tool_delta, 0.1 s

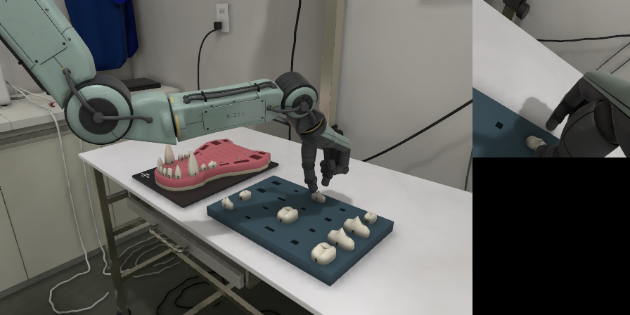R 187 378 760, 0 100 0, 77 0 64, 13, tips 19 34 149, 21 79 151, 8 53 90, -14 48 80. Camera 1209, -1 38 93, 100 3 0

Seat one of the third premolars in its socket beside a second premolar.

R500500518500500500494t501505499i501493498m500500497r500500498
